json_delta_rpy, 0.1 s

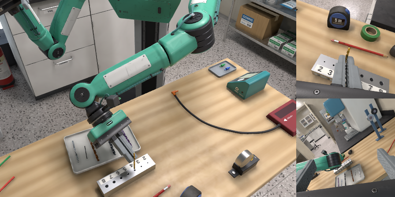R 536 -330 317, 83 56 -7, 49 -78 -39, 110. L 791 104 76, 45 72 -52, 85 -53 0, 3. Camera 1187 216 684, -72 -13 -69, -19 98 2

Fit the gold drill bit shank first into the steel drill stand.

{"left": {"position": {"x": 0.4, "y": 0.5, "z": -0.8}, "grip": 0.00}}
